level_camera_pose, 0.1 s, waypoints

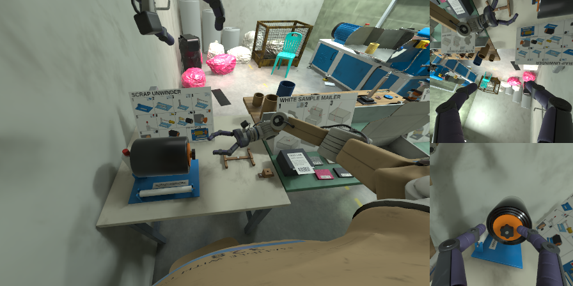R -5 423 379, -96 7 -28, -28 -3 96, 56, tips 0 -36 146, 0 36 146. L -44 58 349, 28 67 69, -96 26 14, 88, tips 0 53 146, 0 -52 146. Base. Head -21 47. Camera 623, 0 74 68, 100 0 0
R499606345404507472472497596056t500500500i500500500 L489514337528567569404526514088t500500500i500500500 B500500500 E500500

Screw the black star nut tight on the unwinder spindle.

R499605345405507471470497595056 L489514337527567569404525514089
